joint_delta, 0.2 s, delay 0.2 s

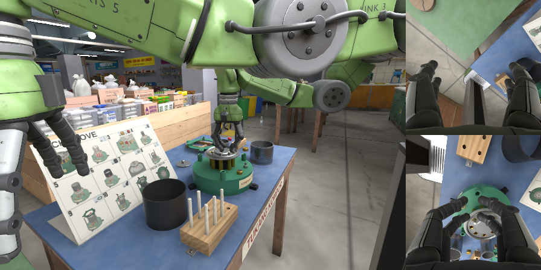R joints -25 -23 47 89 121 146 130, 386 -56 951, 2 0 -100, 96 29 2, 18, tips 18 -17 147, 18 17 147, -18 15 146, -18 -15 146. L joints 42 -21 91 42 121 147 -152, 383 472 1059, 0 0 -100, 64 -77 0, 126, tips 18 74 147, 18 -74 147, -18 -74 147, -18 74 147. Torso joints 824. Base. Camera 111 544 1186, 51 -82 -28, -85 -52 -4

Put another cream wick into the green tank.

R321590444437535460589501t500499500i500501499m500502500r500499500 L500500494504504496503500 T503 B500500500
